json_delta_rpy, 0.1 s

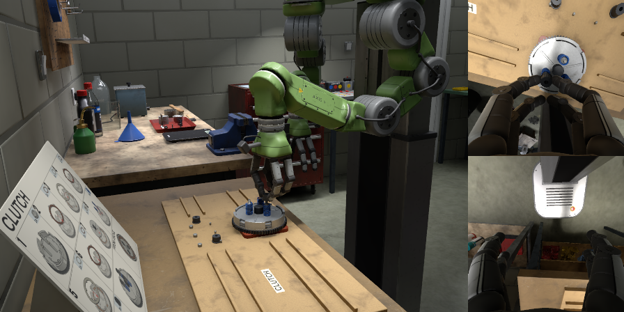R 149 -121 56, 0 0 -100, 0 100 0, 126, tips 18 -74 147, 18 74 147, -18 74 147, -18 -74 147. L 410 201 100, 0 0 -100, 18 -98 0, 15, tips 18 15 146, 18 -16 146, -18 -8 144, -18 9 144. Base. Camera 819 993 430, -36 -90 -26, -92 38 -4

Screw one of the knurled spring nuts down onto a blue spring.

{"left": {"position": {"x": 0.2, "y": 0.2, "z": -2.0}, "grip": 0.00}}
